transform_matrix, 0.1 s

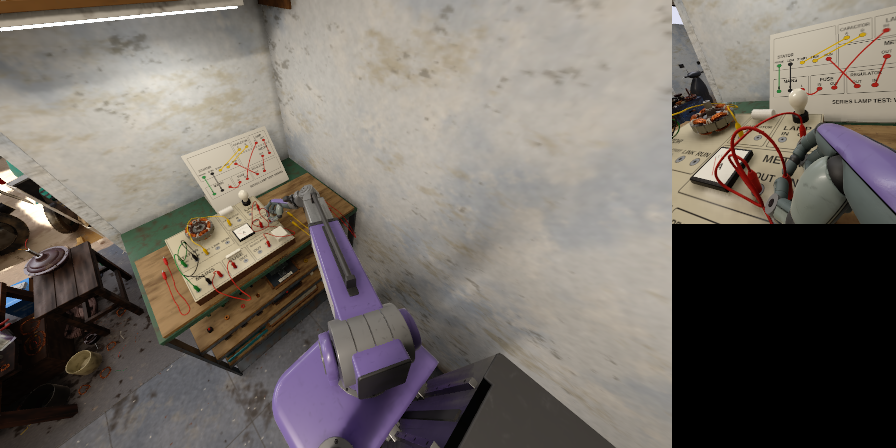R 705 -101 928, 0 74 -67, 100 0 0, 0, tips 21 37 104, 19 55 102, 7 33 70, -8 29 64, -17 31 56. Base. Head -42 50. Camera 12 119 1673, 48 -43 -76, -67 -74 0
matrix: 0.000 1.000 0.004 0.705 0.675 -0.003 0.738 -0.101 0.738 0.003 -0.675 0.928; gripper: 0.000; thumb: 0.021 0.037 0.104; index: 0.019 0.055 0.102; middle: 0.007 0.033 0.070; ring: -0.008 0.029 0.064; little: -0.017 0.031 0.056
base: 0.000 0.000 0.000
head: -0.734 0.866

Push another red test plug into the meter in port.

matrix: 0.002 1.000 0.002 0.705 0.670 -0.003 0.742 -0.101 0.742 -0.001 -0.670 0.931; thumb: 0.021 0.051 0.095; index: 0.022 0.042 0.094; middle: 0.007 0.033 0.069; ring: -0.008 0.029 0.063; little: -0.017 0.031 0.057
